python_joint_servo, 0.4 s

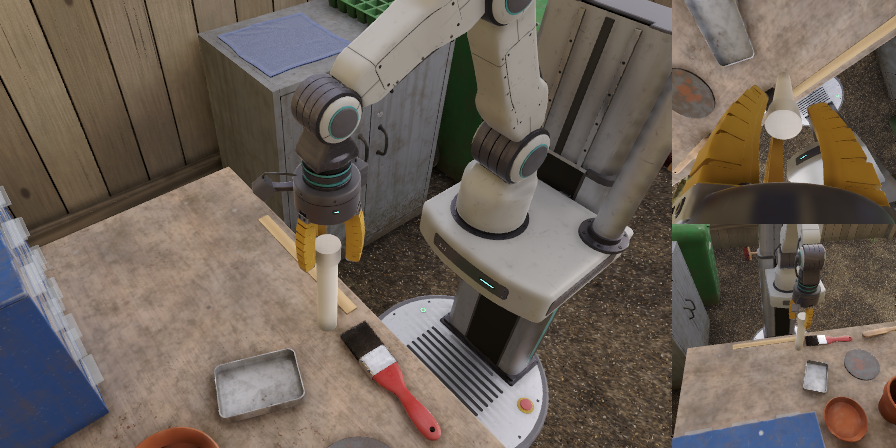R joints 3 19 100 61 -160, 449 -17 189, 0 0 -100, -38 -92 0, 56. Torso joints 504. Camera 752 387 752, -44 -56 -71, -79 61 1
arm.servo_j([0.047, 0.328, 1.742, 1.071, -2.797])
arm.gripper.move(0.056)
torso.move(0.504)

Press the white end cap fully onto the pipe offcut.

arm.servo_j([0.048, 0.348, 1.779, 1.013, -2.738])
